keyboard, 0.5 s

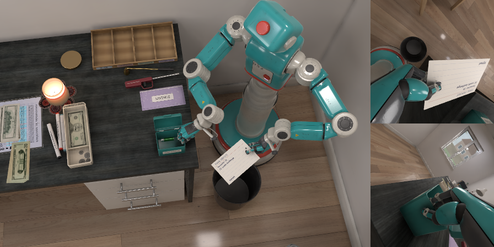R -5 1438 543, -25 96 -12, -87 -28 -40, 1, tips 12 25 82, 14 37 83, 1 34 83, -9 32 80, -18 31 72. L 233 1468 508, -94 25 -22, -27 -96 8, 0, tips 9 -27 81, 14 -32 82, 3 -32 83, -7 -30 81, -18 -31 72. Camera 2253, 0 92 39, 100 0 0

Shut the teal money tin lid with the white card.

R> z20 thumb -1 -8 0 index 0 8 0 middle 0 10 0 ring 0 11 0 little 0 14 0 L> ring -1 -1 1 little 1 0 0
